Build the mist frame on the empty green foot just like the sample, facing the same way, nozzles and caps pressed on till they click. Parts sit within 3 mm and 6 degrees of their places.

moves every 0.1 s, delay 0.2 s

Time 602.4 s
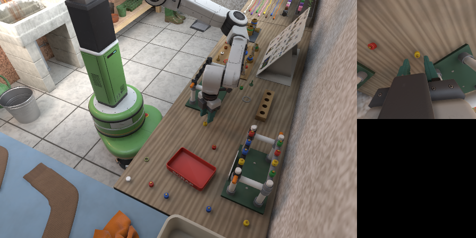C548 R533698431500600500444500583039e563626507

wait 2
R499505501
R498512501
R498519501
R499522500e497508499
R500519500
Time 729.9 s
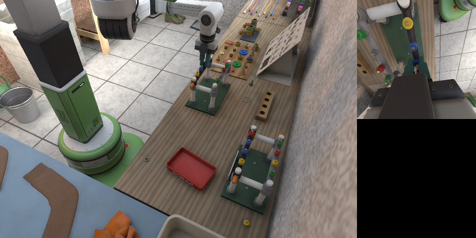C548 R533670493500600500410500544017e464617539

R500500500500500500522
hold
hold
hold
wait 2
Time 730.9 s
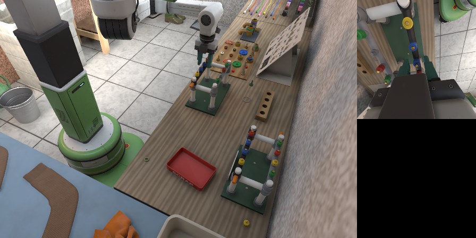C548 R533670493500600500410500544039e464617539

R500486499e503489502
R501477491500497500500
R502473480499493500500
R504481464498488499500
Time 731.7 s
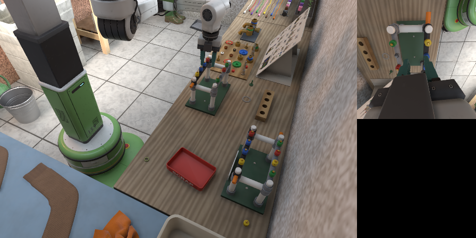C548 R535659476502600497403503525039e475613537

R508497444497481498500
R508497444497480498500
R507497445497481498500
R507498445497481498500
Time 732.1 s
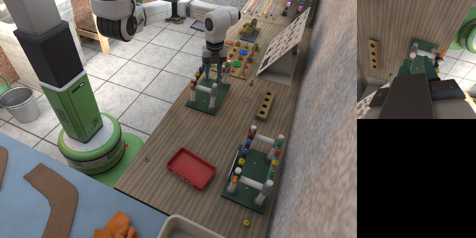C548 R538658452506600494400506497039e494616528

R507498445497481498500
R507497445497481498500e540499458
R508497445497481498500e538497454
R508497445497480498500e535497452
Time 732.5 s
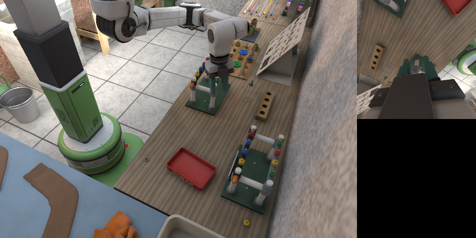C548 R542657428510599493405508469039e513618513

R507498446497480498500
R507497446497481498500
R507497445497481498500e524496447
R508497445497481498500e522483448
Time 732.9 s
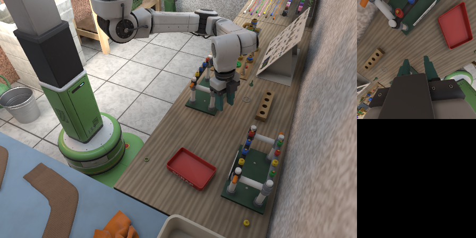C548 R545656405515599493418508443039e529616492

R507497446497481498500e518481448
R507497446497481498500e513489446
R507498445497481498500e509494445
R508497446497481497500e505495445
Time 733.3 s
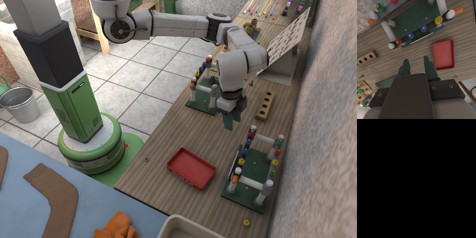C548 R548655381520598494438508422039e538611469

R508497446497481497500e501495444
R507497446497481498500
R507498446497482498500
R508501446497482498500
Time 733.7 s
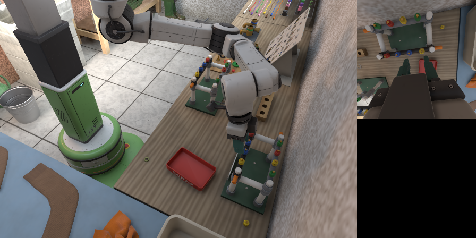C548 R552654358524597496462506408039e541609445

R508507447497481497500
R507517451497482497500
R506527456497484498500e480504453
R506537464498488498500e479512461
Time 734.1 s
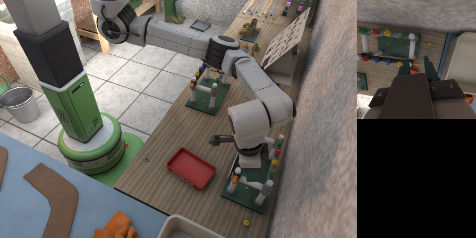C548 R555656335528596500489503401039e536608420

R505546474498491498500
R503553485498495499500
R502554493499498499500
R501552498
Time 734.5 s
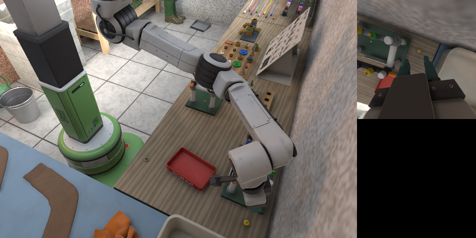C548 R557673321529596502506500400039e527613402

R500546500500500500500
R501533502
R500519501
R501508500
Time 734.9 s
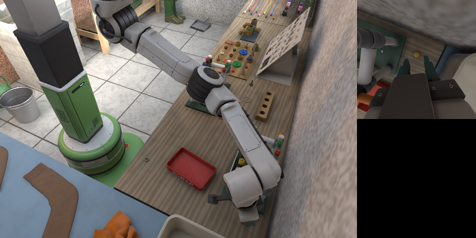C548 R557694320529596503507501400039e522623398

R500503500
R500501500
hold
hold
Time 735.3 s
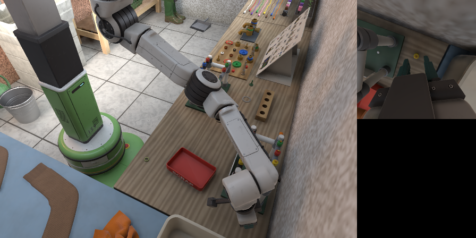C548 R557697320529596502507500400039e520626398

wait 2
R500505501
R501512501
R503518501
R505521500
R505518500
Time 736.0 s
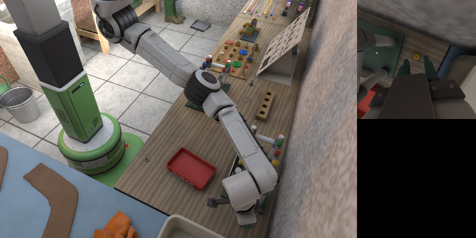C548 R557700320529596502507500400039e520627397

R504513501
R502507500
hold
R500500500
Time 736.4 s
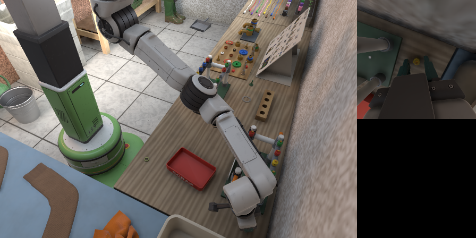C548 R559707320529596502507500400039e517629395

hold
hold
hold
R500499500500500500461
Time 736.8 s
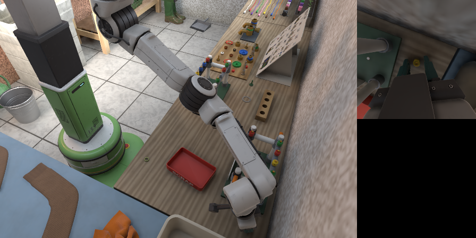C548 R559708320529596502507500400039e516630394

hold
hold
hold
hold
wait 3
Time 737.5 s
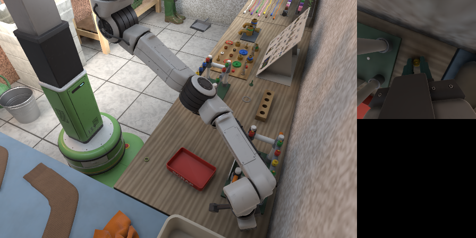C548 R559708320529596502507500400017e516629394

R500496500
R500490500
R500479500e509489506
R499466500
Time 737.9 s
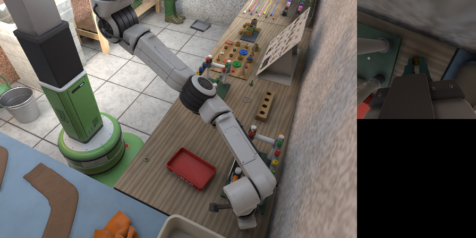C548 R560707320529596502507500400017e516629394

R499454501
R500448501
R500445503500499500500
R499445507500498500500e514476510
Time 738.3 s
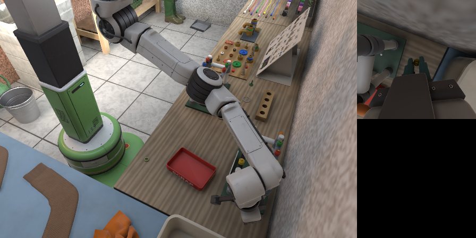C548 R559691320530595502507500400017e521624398

R499447515500497500500e516477515
R499451524500495500500e518479523
R498459535500493501500
R498468544501491501500
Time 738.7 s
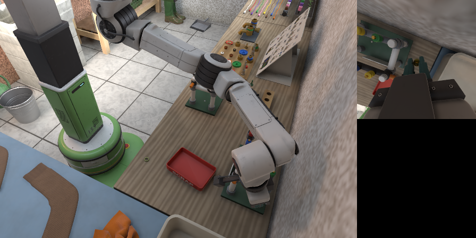C548 R559666326530595503512499401017e530612407

R498479550501490501500
R497487554500489500500e516496546
R497494556500488500500e516484551
R496497557501488501500e513477550
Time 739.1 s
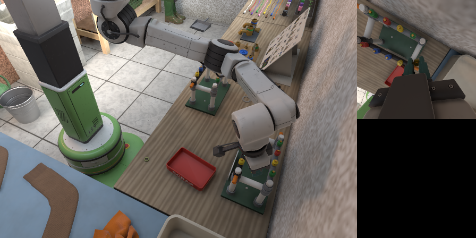C548 R558656343529596506523499403017e536610419

R496500558501488501500e509480550
R497499557500488501500e505483550
R497500557500489501500e502483550
R496500557500489501500e499489551
